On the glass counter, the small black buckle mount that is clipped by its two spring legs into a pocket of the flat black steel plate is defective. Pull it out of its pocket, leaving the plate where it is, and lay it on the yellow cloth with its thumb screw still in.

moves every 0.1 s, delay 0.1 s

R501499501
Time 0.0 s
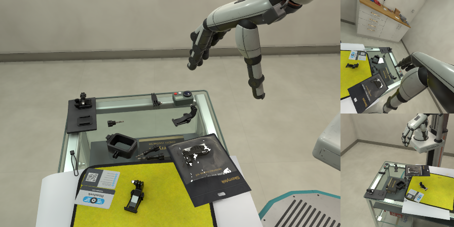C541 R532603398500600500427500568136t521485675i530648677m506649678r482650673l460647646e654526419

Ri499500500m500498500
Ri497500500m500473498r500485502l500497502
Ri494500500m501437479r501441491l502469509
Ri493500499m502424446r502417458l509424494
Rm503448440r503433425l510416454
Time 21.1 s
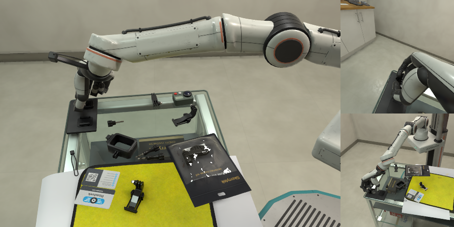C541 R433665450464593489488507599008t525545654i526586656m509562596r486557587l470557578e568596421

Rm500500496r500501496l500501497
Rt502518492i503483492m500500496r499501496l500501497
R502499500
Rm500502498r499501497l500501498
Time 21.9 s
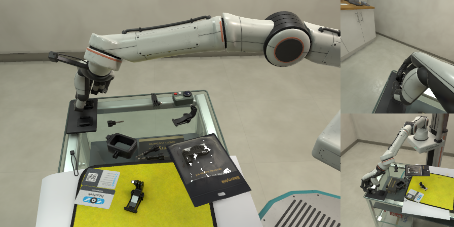C541 R433665450464593489487507599009t525545655i525586657m509564589r486560580l469560572e568595421

R505499501
R505499501
R505499500
R504499500
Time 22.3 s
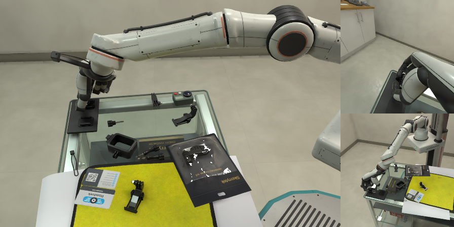C541 R435665450464593489487507599009t525545655i525586657m509564589r486560580l469560572e569591421

hold
hold
hold
R502499501
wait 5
R502498501
R503498501
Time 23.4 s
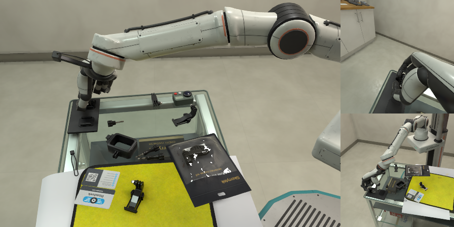C541 R435665450464593489487507599009t525545655i525585657m509564589r486560580l469560572e570590421

R505498500
R507498500
R508498501
R508498501
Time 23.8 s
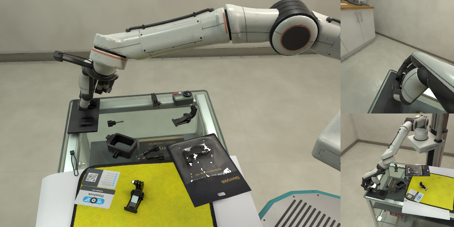C541 R437664450464593489487507599009t525545655i525585657m509564589r486560580l469560572e571586421

R507498501
R506498500
hold
hold
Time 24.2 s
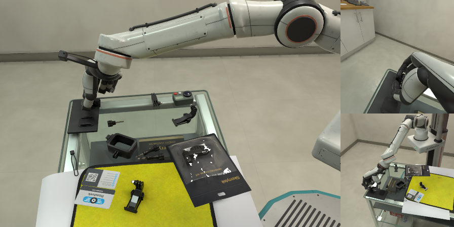C541 R439664451464593489488507599009t525545655i525585657m509564589r486560580l469560572e572583422

hold
R505498501
R509498501
R512498501
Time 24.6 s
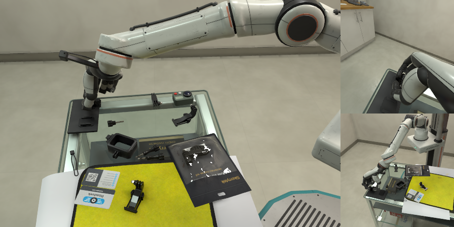C541 R440664451464593489487507599009t525545655i525585657m509564589r486560580l469560572e573580422

R514498501
R515498502
R515498502
R512499501
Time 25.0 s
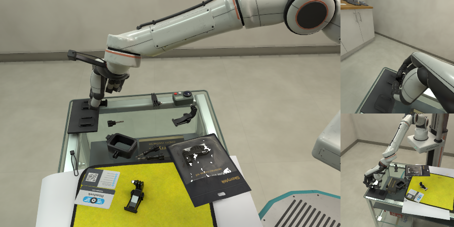C541 R445664451464593489487507599009t525545655i525585657m509564589r486560580l469560572e577573422

R509499501
R506496501
R504492501
R503487500
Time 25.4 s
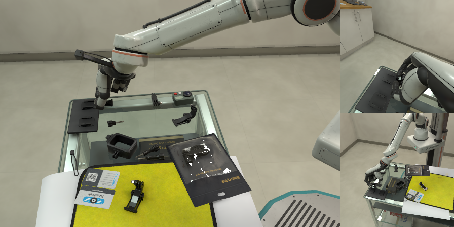C541 R448663452464593489487507599009t525545655i525585657m509564589r486560580l469560572e578570422

R503486500
R503485500
R502488500
R502493500
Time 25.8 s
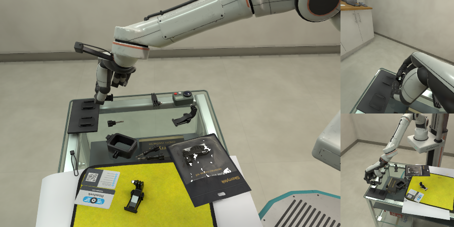C541 R449658452464593489487507599009t525545655i525585657m509564589r486560580l469560572e580568422

hold
hold
R503495496
R506491492
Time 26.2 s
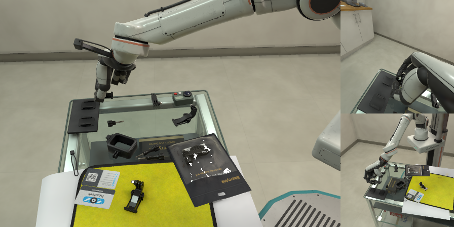C541 R449657451464593489488507599009t525545655i525585657m509564589r486560580l469560572e580567422

R510485486
R513482480
R517481471
R521484464500499499500
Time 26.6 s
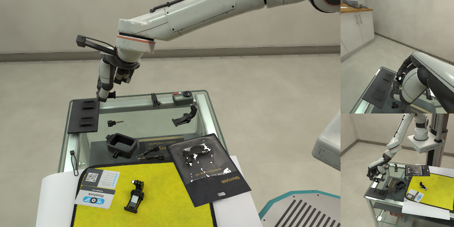C541 R454650442464593489487507599009t525545655i525585657m509564589r486560580l469560572e585560418

R524490457500498499500
R527496453500497499500
R528499452500497500500
R528499453499497500500
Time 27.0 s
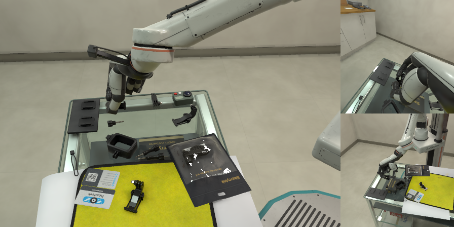C541 R465648423464593488484506598009t525545655i525585657m509564589r486560580l469560572e594551411

R528499453499497499500
R528499452
R527500452500497499500
R528500452500497499500
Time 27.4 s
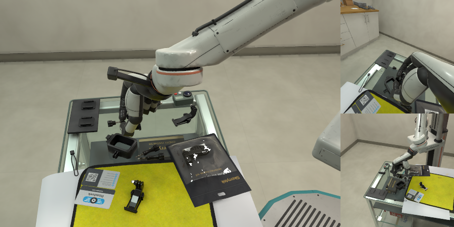C541 R476648402464593487480506598009t525545655i525585657m509564589r486560580l469560572e601546404

R528500453499497499500
R527499453499497499500
R527500453499497499500
R527501454499497499500
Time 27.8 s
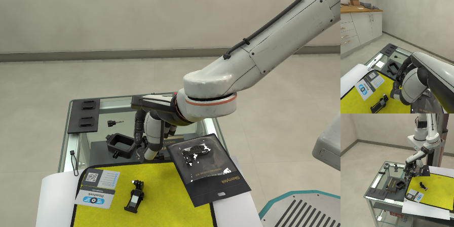C541 R487648381465593485477507597009t525545655i525585657m509564589r486560580l469560572e607543398

R526506456500497499500
R523511460
R518515468499499499500
R514516475
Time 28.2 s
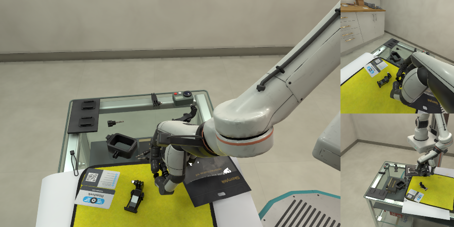C541 R497652364466593485474506596009t525545655i525585657m509564589r486560580l469560572e610544391

R510512485
R507508490
R503504496
R501501499
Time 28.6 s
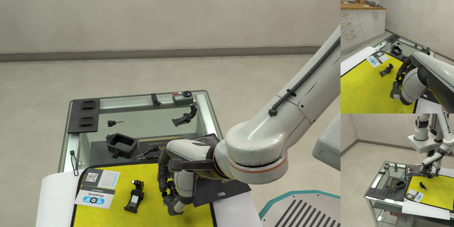C541 R500657358466593484474507596009t525545655i525585657m509564589r486560580l469560572e610546388

hold
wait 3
R500499501
hold
R500500501
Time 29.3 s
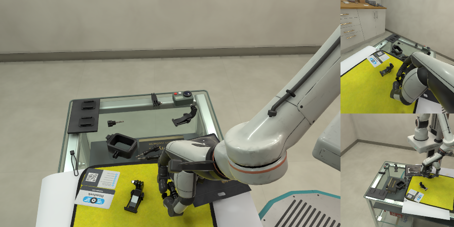C541 R500657358467593484474507596009t525545655i525585657m509564589r486560580l469560572e609546388

hold
hold
Rt500518491r500501499
R500501501
